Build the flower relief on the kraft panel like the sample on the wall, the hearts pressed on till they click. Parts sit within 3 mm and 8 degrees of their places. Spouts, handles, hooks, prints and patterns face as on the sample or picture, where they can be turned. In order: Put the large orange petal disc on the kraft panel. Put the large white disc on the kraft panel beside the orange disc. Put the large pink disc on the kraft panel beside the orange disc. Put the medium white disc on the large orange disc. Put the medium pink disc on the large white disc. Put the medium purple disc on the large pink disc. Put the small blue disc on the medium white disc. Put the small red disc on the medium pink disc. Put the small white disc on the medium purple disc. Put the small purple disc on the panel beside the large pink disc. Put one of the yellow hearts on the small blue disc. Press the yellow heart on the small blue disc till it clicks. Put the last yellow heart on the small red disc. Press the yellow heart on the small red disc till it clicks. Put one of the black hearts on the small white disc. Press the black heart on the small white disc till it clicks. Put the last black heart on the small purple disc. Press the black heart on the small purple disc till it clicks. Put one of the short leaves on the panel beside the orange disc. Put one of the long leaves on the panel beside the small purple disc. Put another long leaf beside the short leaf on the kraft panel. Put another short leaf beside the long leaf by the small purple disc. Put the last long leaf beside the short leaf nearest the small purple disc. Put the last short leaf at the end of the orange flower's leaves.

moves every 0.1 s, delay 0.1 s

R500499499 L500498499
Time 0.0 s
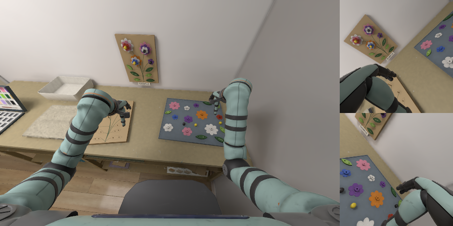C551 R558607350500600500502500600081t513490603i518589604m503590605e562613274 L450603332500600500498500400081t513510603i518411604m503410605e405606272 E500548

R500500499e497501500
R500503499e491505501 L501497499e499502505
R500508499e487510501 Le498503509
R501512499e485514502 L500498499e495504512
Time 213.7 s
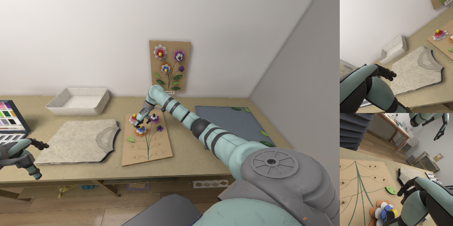C545 R470627351500600500420500440024t513514591i514565592m506536562e540594322 L409587285500600500549500413081t513510603i518411604m503410605e385587215 E470540

B515531443
B512526454
B509519467
B505510481
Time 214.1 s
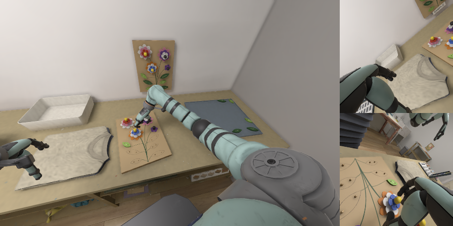C545 R470627351500600500420500440024t513514591i514565592m506536562e542594321 L409588285501600500549500413081t513510603i518411604m503410605e384587216 E470540

hold
hold
hold
hold
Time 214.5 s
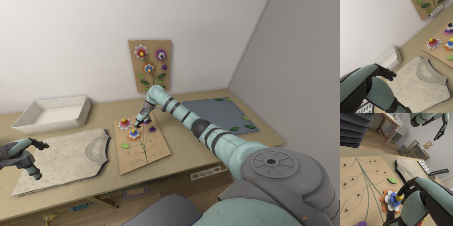C545 R470627351500600500420500440024t513514591i514565592m506536562e541594320 L409587284500600500549500413081t513510603i518411604m503410605e382587218 E470540

hold
hold
hold
hold
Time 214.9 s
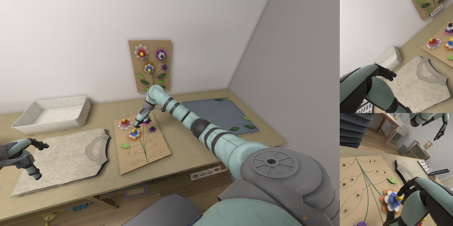C545 R470627351500600500420500440024t513514591i514565592m506536562e541594320 L409587285500600500549500413081t513510603i518411604m503410605e383587218 E470540

hold
hold
R509498500500503500500
R520499501500507500500
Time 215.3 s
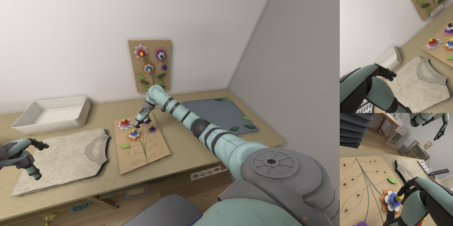C545 R470627351500600500419500441024t513514591i514565592m506536562e541594320 L409587285500600500549500413081t513510603i518411604m503410605e382587218 E470540

R531499502500512500500
R540498504500515500500
R545498504500516500500
R547499504500517500500
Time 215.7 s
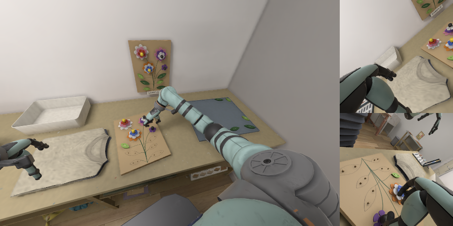C545 R485627352500600500409500457024t513514591i514565592m506536562e555598318 L409587285500600500549500413081t513510603i518411604m503410605e382587218 E470540

R547499504500518500500e541508483
R546499504500518500500
R546499504499517500500
R547499504499517500500
